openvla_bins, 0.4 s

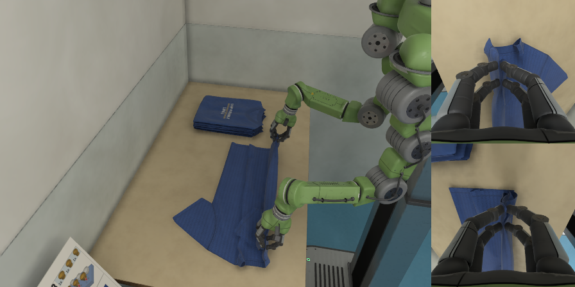R 282 -30 1722, -26 73 63, 95 33 1, 0, tips 18 -3 147, 18 12 146, -18 9 146, -18 -8 147. L 164 327 1256, -26 73 63, -95 -33 -1, 0, tips 18 1 147, 18 -15 147, -18 -11 147, -18 5 146. Base. Camera 1130, 1 -79 -61

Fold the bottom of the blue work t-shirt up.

149 152 141 128 128 128 0 128 128 128 128 128 128 128 128 128 128 128 128 149 152 142 128 128 128 0 128 128 128 128 128 128 128 128 128 128 128 128 128 128 128
